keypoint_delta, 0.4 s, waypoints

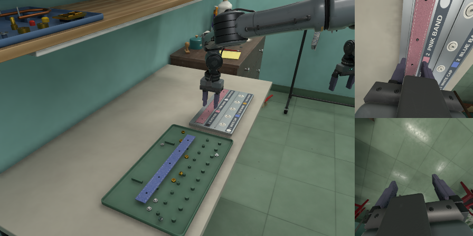R 840 581 1253, 0 100 0, 97 0 23, 94. L 148 578 1069, -1 100 -1, 89 0 -45, 42. Base. Camera 627, 0 52 85, 100 1 0

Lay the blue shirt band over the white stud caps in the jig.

R500500500500500501500500501 L444500384501501501501501501
